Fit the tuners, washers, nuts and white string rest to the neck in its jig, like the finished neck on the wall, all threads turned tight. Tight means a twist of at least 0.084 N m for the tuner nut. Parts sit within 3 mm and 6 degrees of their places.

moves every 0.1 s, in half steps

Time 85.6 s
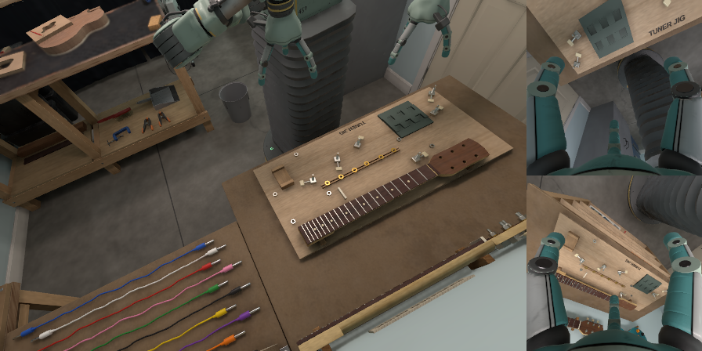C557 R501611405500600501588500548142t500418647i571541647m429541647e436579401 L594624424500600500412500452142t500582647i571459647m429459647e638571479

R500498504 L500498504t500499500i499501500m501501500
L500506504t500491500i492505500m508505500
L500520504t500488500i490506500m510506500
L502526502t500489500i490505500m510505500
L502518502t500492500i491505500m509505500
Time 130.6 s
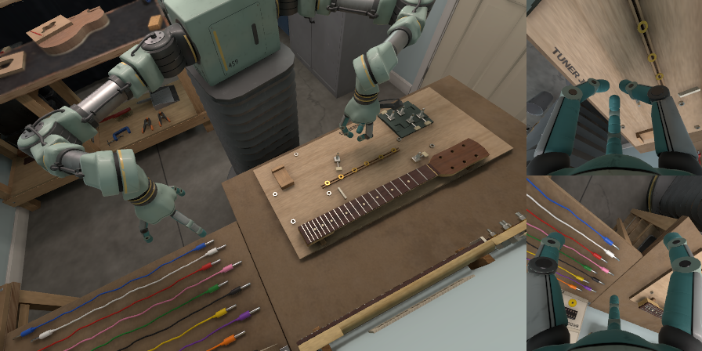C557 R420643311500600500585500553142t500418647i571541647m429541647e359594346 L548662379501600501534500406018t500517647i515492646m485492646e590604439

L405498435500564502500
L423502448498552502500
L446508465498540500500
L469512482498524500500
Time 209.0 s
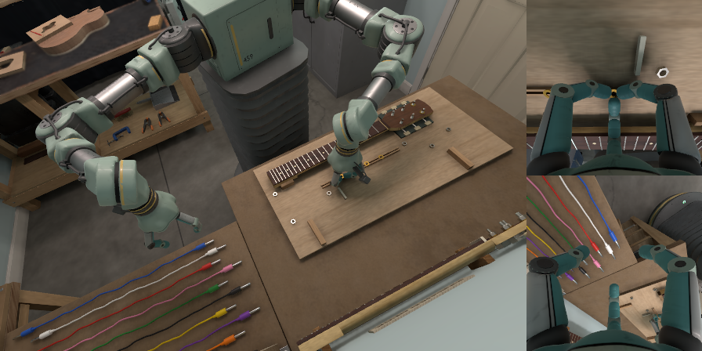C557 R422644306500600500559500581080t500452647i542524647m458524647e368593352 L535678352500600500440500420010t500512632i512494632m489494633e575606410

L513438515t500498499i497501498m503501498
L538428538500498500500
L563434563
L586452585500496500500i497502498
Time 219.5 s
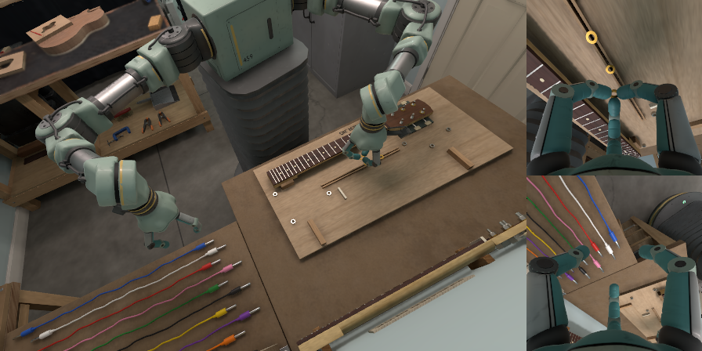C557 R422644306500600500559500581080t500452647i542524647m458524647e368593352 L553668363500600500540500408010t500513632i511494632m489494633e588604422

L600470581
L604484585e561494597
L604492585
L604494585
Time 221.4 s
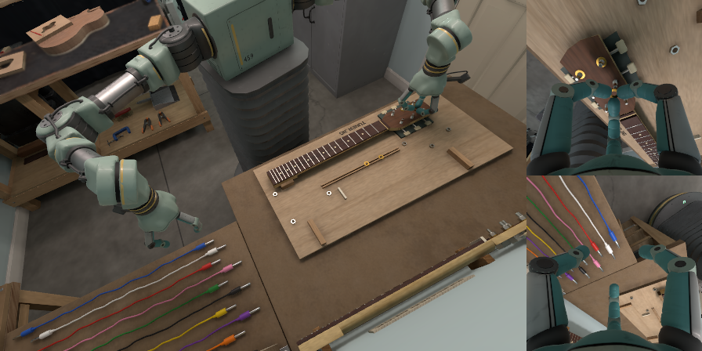C557 R422644306500600500559500581080t500452647i542524647m458524647e368593352 L601665401500600500540500408010t500513633i512494632m489494632e609599471

L498504500
L498510500500502500500
L498512500
L498512502
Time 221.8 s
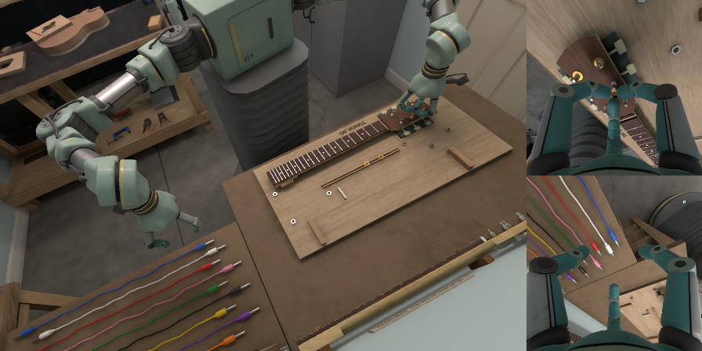C557 R422644306500600500559500581080t500452647i542524647m458524647e368593352 L601667400500600500539500408010t500513633i512494632m489493632e609599470

L500512502
L500512504
L500512502
L500510502
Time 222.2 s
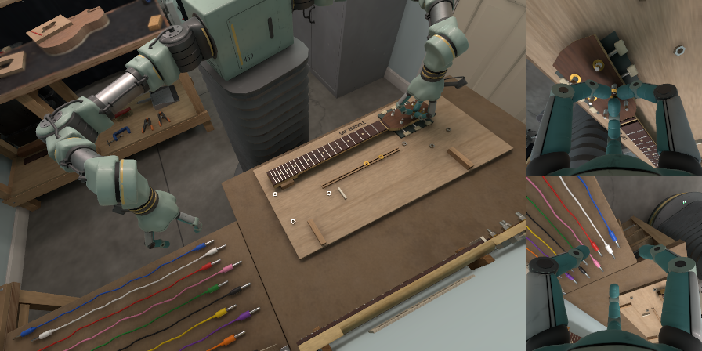C557 R422644306500600500559500581080t500452647i542524647m458524647e368593352 L601669400500600500539500408010t500513633i512494632m489493632e609601470

L500510502
L500510502
L500512502
L500512502
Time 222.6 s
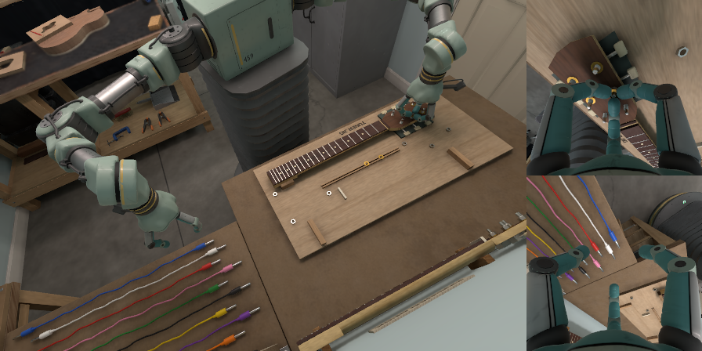C557 R422644306500600500559500581080t500452647i542524647m458524647e368593352 L601672400500600500539500408010t500513633i512494632m489493632e609602470

L500512504
L500510504
hold
L500502502
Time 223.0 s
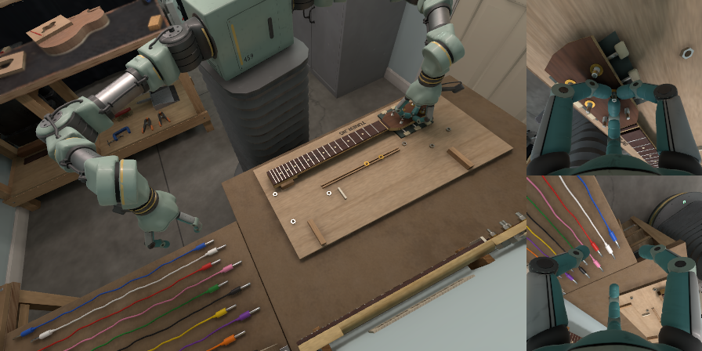C557 R422644306500600500559500581080t500452647i542524647m458524647e368593352 L601673400500600500539500408010t500513633i512494632m489493632e608603470

hold
Lt500497498m504502498
hold
Lt500498498m503502498
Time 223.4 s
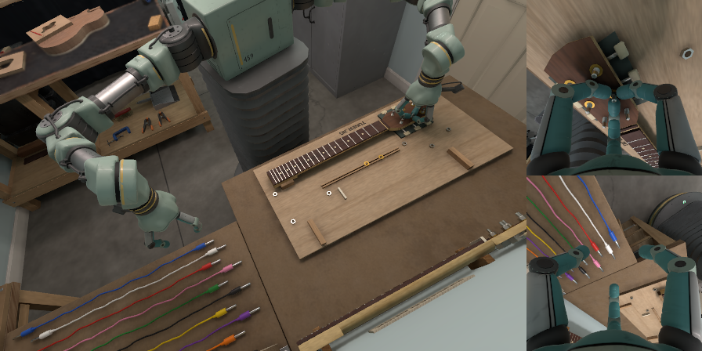C557 R422644306500600500559500581080t500452647i542524647m458524647e368593352 L601674400500600500539500408010t500512632i512493632m489493632e608603470

Lt500499499i499501499m502501499
Lt500501500i501500500m500500499
Lt500502500i502499500m499499499
Lt500504500i503498500m497498499
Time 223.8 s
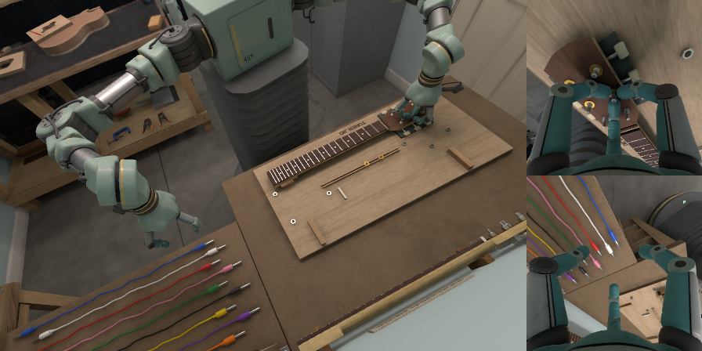C557 R422644306500600500559500581080t500452647i542524647m458524647e368593352 L601674400500600500539500408012t500514632i513493632m489493632e608603470

Lm497498500
Lm497499501
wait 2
L500490502
L498480502
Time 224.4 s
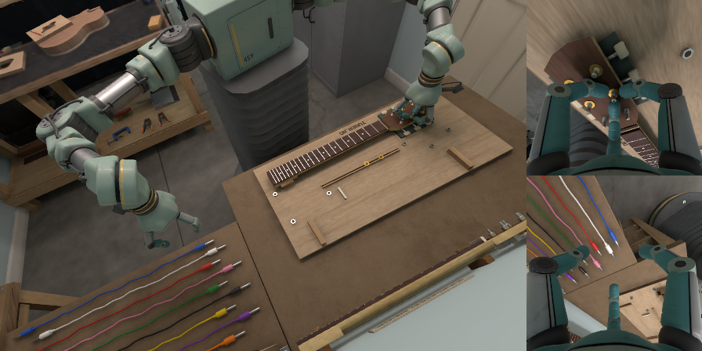C557 R422644306500600500559500581080t500452647i542524647m458524647e368593352 L601673400500600500539500408018t500517632i515492632m485492632e608603470

L494464498
L487452489
L466458466
L439474439
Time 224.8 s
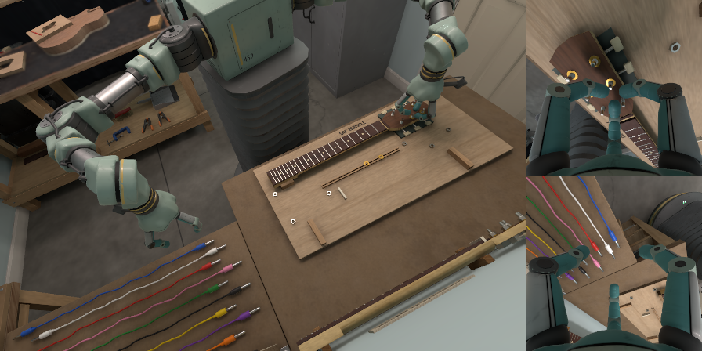C557 R422644306500600500559500581080t500452647i542524647m458524647e368593352 L599667398500600500539500408018t500517632i515492632m485492632e608600468

L418490418
L411496409
L409498409
L411498409
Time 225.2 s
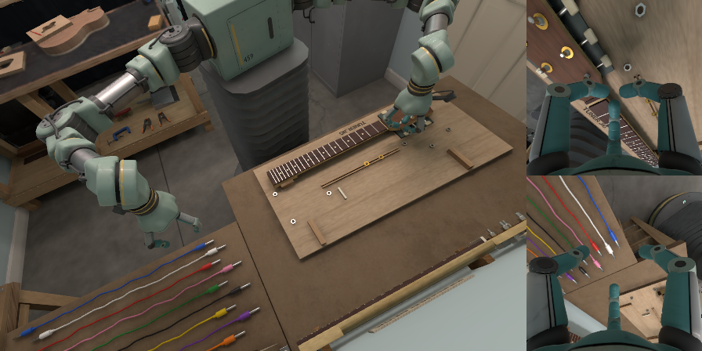C557 R422644306500600500559500581080t500452647i542524647m458524647e368593352 L585666383500600500539500408018t500517632i515492632m485492632e604601451

L414502415
L422508422
L441518443
L466528466
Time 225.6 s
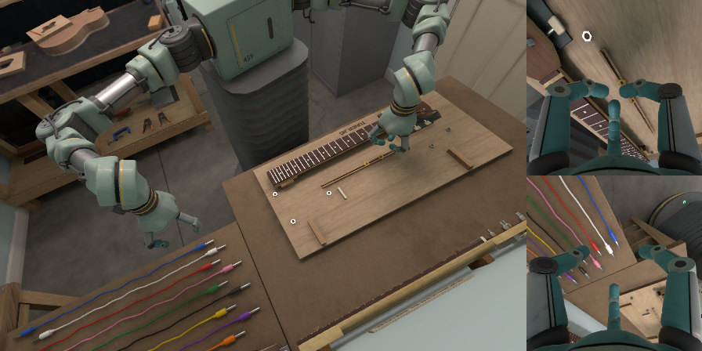C557 R422644306500600500559500581080t500452647i542524647m458524647e368593352 L571667369500600500539500408018t500517632i515492632m485492632e597602435

L487524487
L496514498
hold
hold
